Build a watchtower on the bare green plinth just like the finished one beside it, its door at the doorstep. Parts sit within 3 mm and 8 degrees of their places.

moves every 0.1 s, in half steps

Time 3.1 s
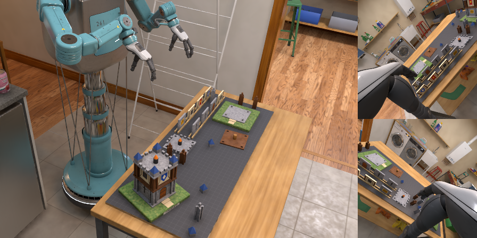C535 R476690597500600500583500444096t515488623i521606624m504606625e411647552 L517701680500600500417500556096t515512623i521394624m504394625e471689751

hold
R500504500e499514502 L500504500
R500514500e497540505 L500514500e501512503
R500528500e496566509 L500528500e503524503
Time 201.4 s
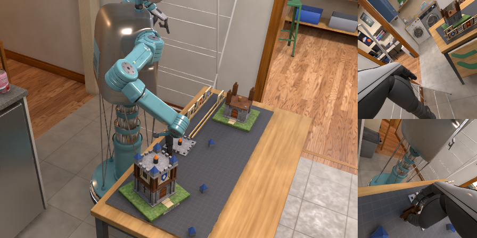C535 R510752547500600499492501600020t515529624i524564625m507563625e461661533 L488710774500600500400500508064t515508624i515400626m506457574e407703772

Rt500504500i500495500m500495500
Rt500499500i500495500m499500500
Rt500503499i499499500m499499499
Rt501509498i499499499m499497498
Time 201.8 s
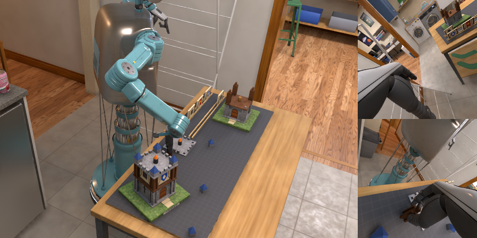C535 R510752547500600499492501600018t515529624i524562626m506562625e461661533 L488710774500600500400500508064t515508624i515400626m506457574e407703772

Rt501514496i499497498m500494498
R502496501t501514496i499495498m500494498
R505490504i499494498
R517474515502502501500m500493497
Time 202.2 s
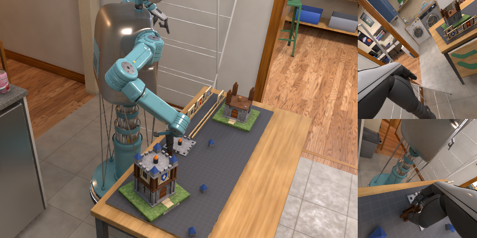C535 R511750548500600500492500600016t515531624i524562625m506562625e461660533 L488710774500600500400500508064t515508624i515400626m506457574e407703772

R539456531502506501500t501511497
R562450551500510500500
R585452568500516500500
R598458578501518498500
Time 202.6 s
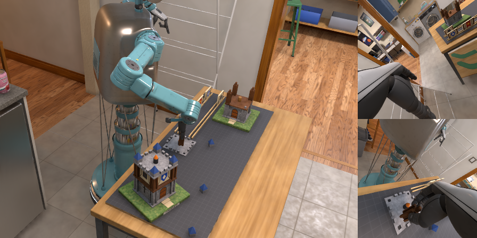C535 R526740559500600500501500600016t515531624i524562625m507562625e466658532 L488710774500600500400500507064t515508624i515400626m506457574e407703772

R600466579501518498500
R598472578500518500500
R599472581502518501500
R599472581503518499500
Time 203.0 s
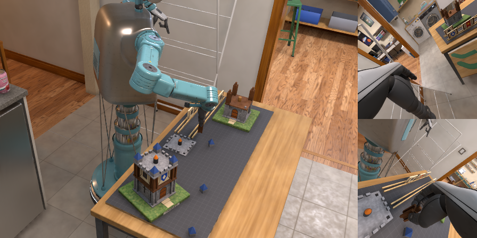C535 R547734576499600500513500599016t515531624i524562625m507562625e483659530 L488710774500600500400500508064t515508624i515400626m506457574e407703772

R600474579501518498500
R600474579501518498500
R600474579500518500500
R598474578500518500500
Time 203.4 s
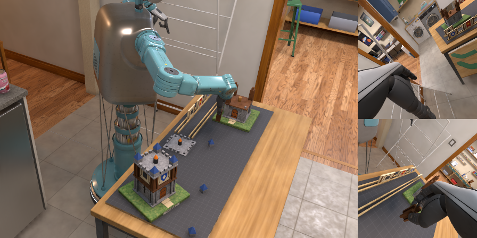C535 R568728593499600500526500597016t515531624i524562625m507562625e503663532 L488710774500600500400500508064t515508624i515400626m506457574e407703772

R597474580501518498500
R599472581501518498500
R602472580499518497500e598512554
R597480576498518499500
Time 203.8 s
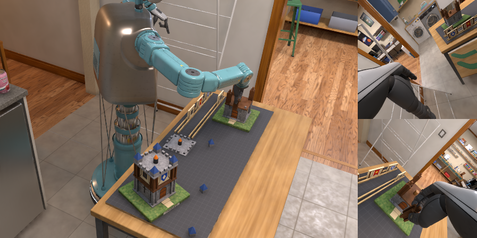C535 R589723610499600500538500592016t515531624i524562625m507562625e524668541 L488710774500600500400500508064t515508624i515400626m506457574e407703772

R585490568501516498500
R561502548501512498500
R535504525
R516504509
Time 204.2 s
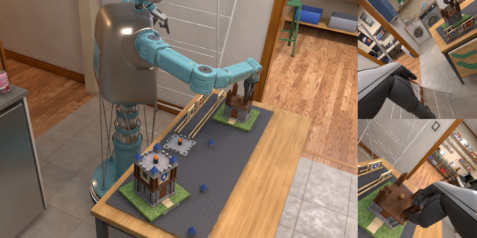C535 R601722619500600500544500590016t515531624i524562625m507562625e537669551 L488710774500600500400500508064t515508624i515400626m506457574e407703772

hold
R501500498500502500500
R499500497
hold
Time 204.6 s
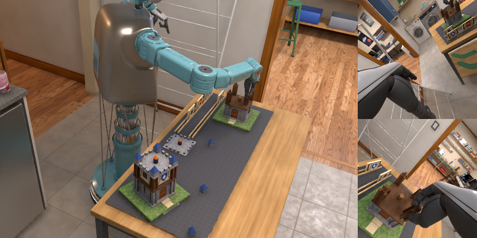C535 R601723619500600500545500589016t515531624i524562625m507562625e537669551 L488710774500600500400500508064t515508624i515400626m506457574e407703772

hold
R501502498500498500500
R500502496499496497500
R500504496499496497500
R499508497
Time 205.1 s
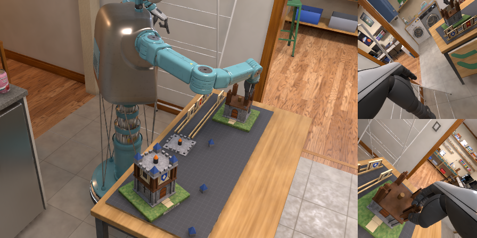C535 R601723618501600500543500590016t515531624i524562625m507562625e537669551 L488710774500600500400500508064t515508624i515400626m506457574e407703772

R500510500
R500510500
R500510500
R500512500
